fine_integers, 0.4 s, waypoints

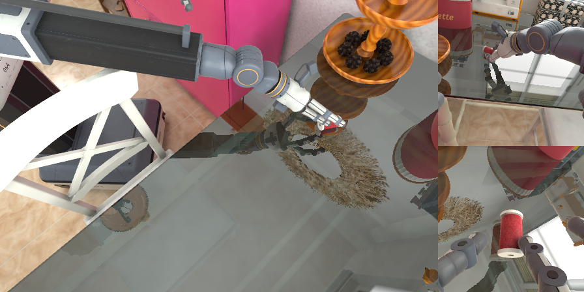R 922 -218 45, 79 -10 -60, 26 -84 48, 52, tips 0 -31 146, 12 61 146, -12 15 157. L 647 7 215, 61 -71 -35, -72 -68 14, 126, tips 0 75 145, 12 -74 147, -12 -74 147. Camera 713 -570 625, -8 41 -91, 100 4 -6
92222,-21808,4536,24602,6577,11753,5200,0,-3118,14570,1152,6101,14635,-1151,1484,15656,64679,663,21507,20673,-7766,13393,12610,0,7515,14544,1151,-7410,14652,-1151,-7410,14652

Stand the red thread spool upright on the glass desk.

92596,-23390,5670,25118,6005,13065,5123,0,-3203,14577,1151,6129,14640,-1151,1255,15565,64679,643,21506,20666,-7774,13399,12610,0,7516,14544,1151,-7410,14652,-1152,-7410,14652
